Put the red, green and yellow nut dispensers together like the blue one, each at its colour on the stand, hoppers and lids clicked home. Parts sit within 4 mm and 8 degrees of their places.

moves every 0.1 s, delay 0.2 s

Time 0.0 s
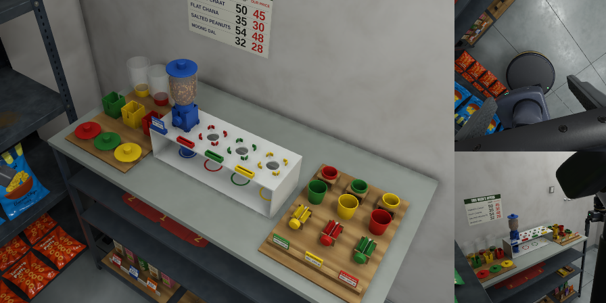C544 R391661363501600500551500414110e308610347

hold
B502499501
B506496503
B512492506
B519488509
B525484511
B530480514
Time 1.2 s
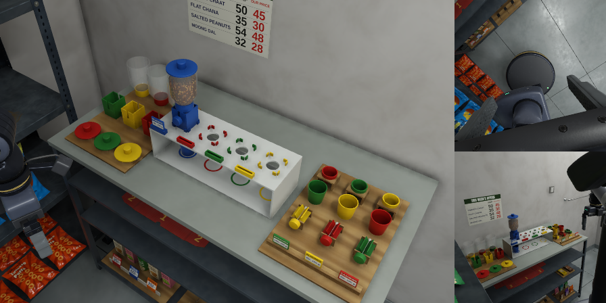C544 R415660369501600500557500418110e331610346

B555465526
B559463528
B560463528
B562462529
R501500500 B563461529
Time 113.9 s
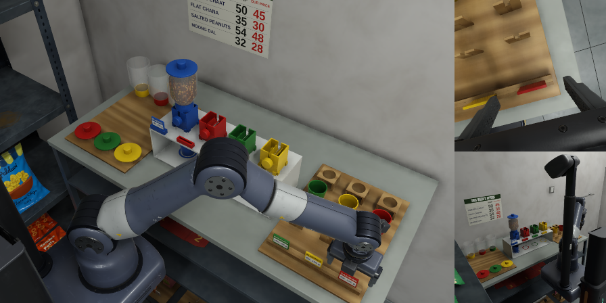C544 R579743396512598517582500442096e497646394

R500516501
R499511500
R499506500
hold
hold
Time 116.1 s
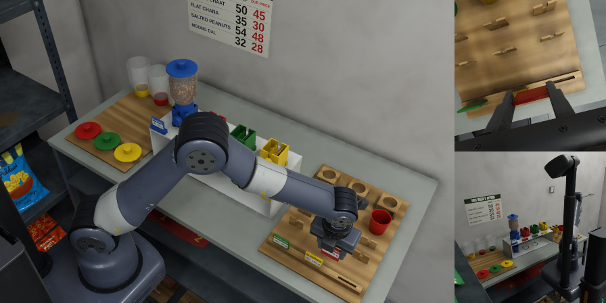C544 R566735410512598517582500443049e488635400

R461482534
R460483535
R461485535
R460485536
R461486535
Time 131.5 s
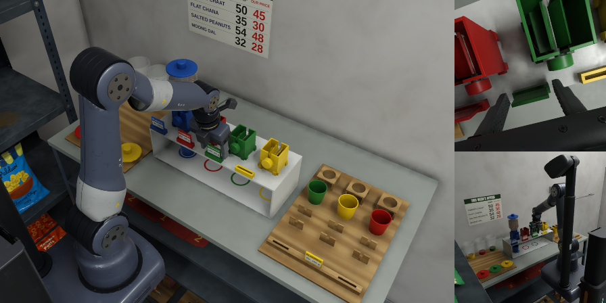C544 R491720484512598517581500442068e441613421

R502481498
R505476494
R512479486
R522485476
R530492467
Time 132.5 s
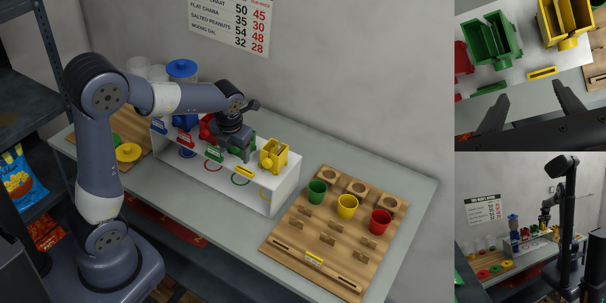C544 R508709466512598517582500442068e440612413

R536513461
R536514462
R537516462
R536517463
R535520462
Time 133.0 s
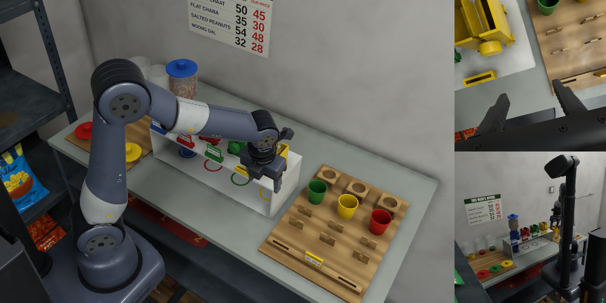C544 R528716444512598517582500442068e452614411

R535521463
R534522465
R534524464
R531526467
R526528472
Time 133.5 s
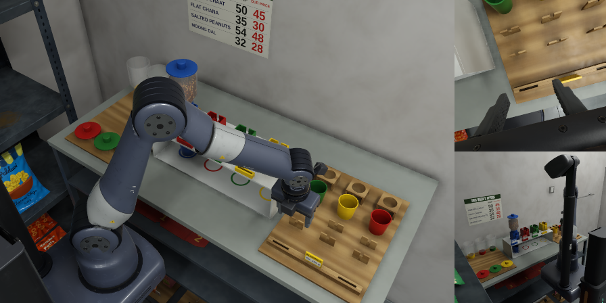C544 R547726424512598517582500442068e470622407

R519526479
R511521488
R504514495
R500505499
hold
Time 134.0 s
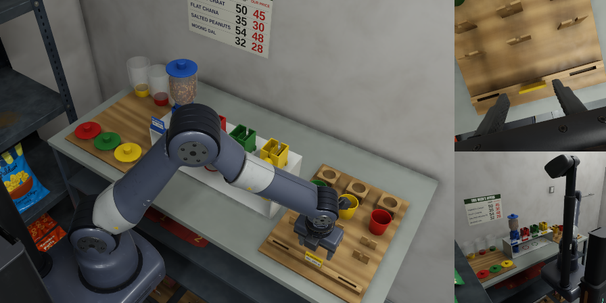C544 R559741411512598517582500442068e485632401

hold
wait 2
R499499501
hold
hold
R499500500
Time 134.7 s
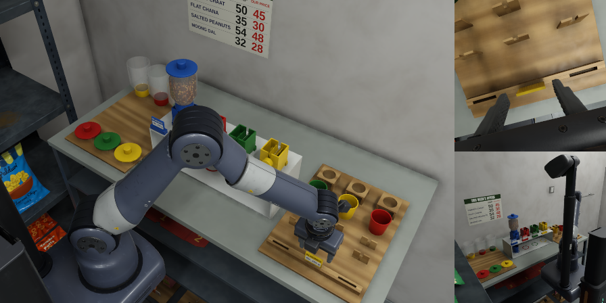C544 R560742411512598516581500442068e485633401

hold
R499500500501500500497
R499504500501500500497
R499509500
R500515500500499500500
R500518500
R500516500
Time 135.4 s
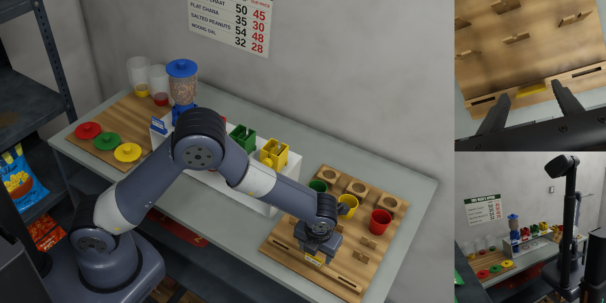C544 R559745411512598517582500442065e486633401

R499511500
R499506500
hold
hold
R499499500500500500479
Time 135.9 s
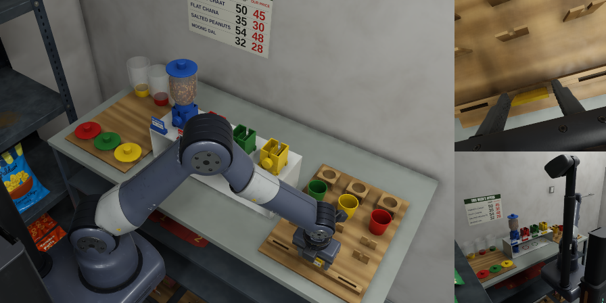C544 R560752411512598517582500443065e490637401

hold
hold
hold
hold
hold
R499498500
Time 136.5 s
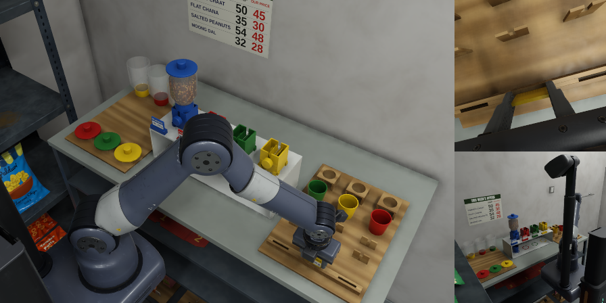C544 R560751411512598517582500443049e490637401

R499492500
R499484501
R495475505
R490467511
R482465521
R475465529
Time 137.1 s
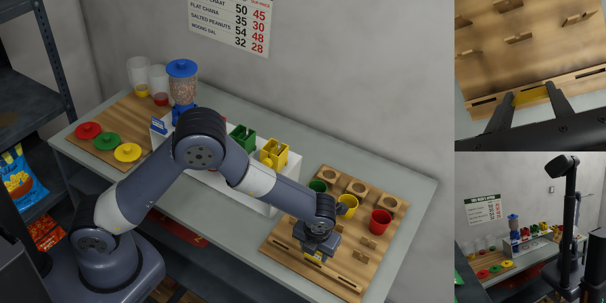C544 R558743412512598517582500443049e486634401

R472466534
R471469534
R471471535
R470471536500501500500
R470473536
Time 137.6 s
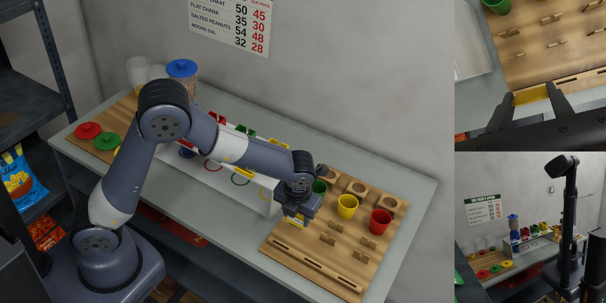C544 R545725429512598517582500443049e470622408

R470475536
R470477537
R468480539
R468486539
R467492540
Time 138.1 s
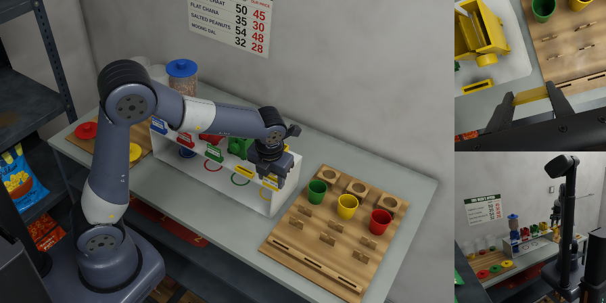C544 R529712449513598517581499442049e453615412

R471502535
R478510528
R487515517
R494514507
R498508501
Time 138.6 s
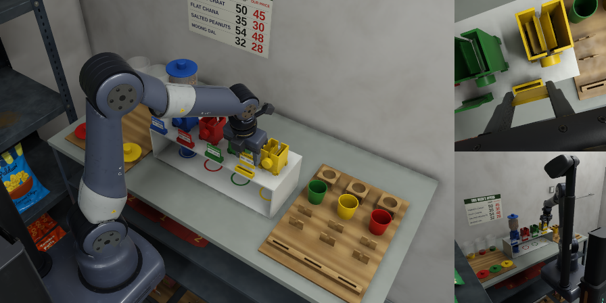C544 R514712468512598517581500442049e446613416

hold
R500500499
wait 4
R501500499
hold
hold
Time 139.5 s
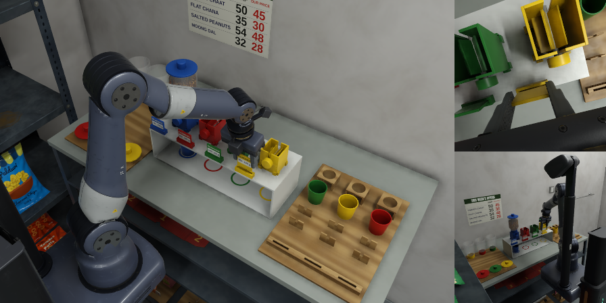C544 R514715469512598517581500442049e447614417

hold
R500501500
R499503499
R499504499
R499504499
R500504499
